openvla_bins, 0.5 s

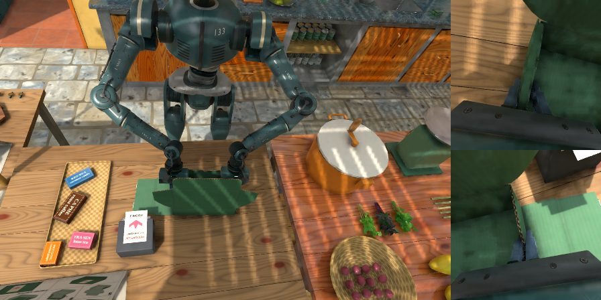R -209 188 1068, -8 91 41, -99 -3 -12, 3. L 27 178 1102, -11 83 55, -99 -3 -14, 25. Base. Camera 1023, 12 -57 -81

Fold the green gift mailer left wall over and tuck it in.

128 127 128 128 127 128 0 128 127 127 127 131 125 28 128 128 128
